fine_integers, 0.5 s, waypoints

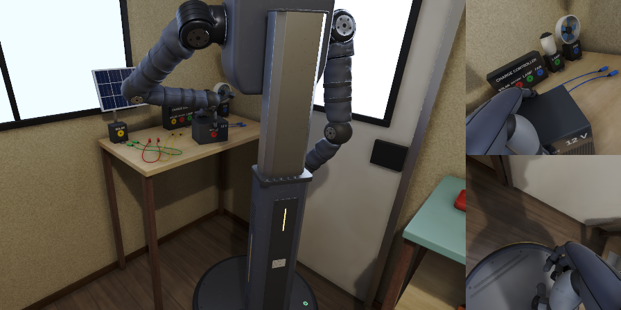R 162 -138 518, -16 60 -78, 27 -73 -62, 11, tips 18 29 106, 18 65 108, 6 43 74, -10 40 66, -22 39 59. L 485 95 878, 27 -25 -93, -94 -26 -20, 96, tips 8 2 123, 18 -115 120, 2 -109 124, -12 -115 116, -28 -116 93. Base. Camera -851 361 1319, 88 -25 -40, -25 -97 3
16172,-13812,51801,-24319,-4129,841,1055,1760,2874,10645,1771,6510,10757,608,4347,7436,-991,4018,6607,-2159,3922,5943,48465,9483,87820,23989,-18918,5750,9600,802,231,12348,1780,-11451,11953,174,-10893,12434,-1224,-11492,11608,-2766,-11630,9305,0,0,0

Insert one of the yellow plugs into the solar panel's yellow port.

16086,-13914,51835,-24303,-4136,813,1016,1762,2913,10669,1764,6521,10761,605,4349,7447,-993,4009,6535,-2139,3925,6016,47528,8281,87620,23763,-19067,5788,8376,1221,-2003,12468,1889,-9562,12651,379,-9607,12633,-1206,-11173,11716,-2817,-11589,9369,17,0,-7
